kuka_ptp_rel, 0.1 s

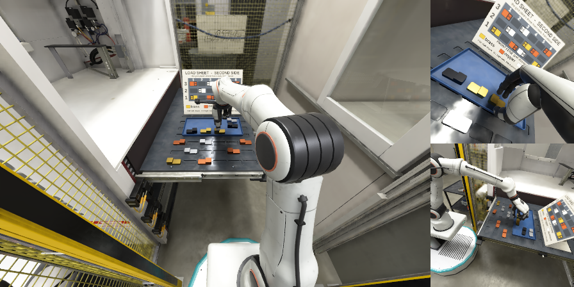R joints -13 16 88 -25 48 8, 722 142 80, -1 -1 -100, 100 0 -1, 34, tips 21 39 176, 34 94 178, 9 94 178, -14 56 93, -30 56 84. Torso joints 277. Base. Head 0 42. Camera 26 157 562, 74 0 -67, 0 -100 0

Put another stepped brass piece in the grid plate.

PTP_REL {A1 0.08, A2 0.74, A3 -0.41, A4 0.27, A5 -0.30, A6 -0.06}
GRIP(34.0)
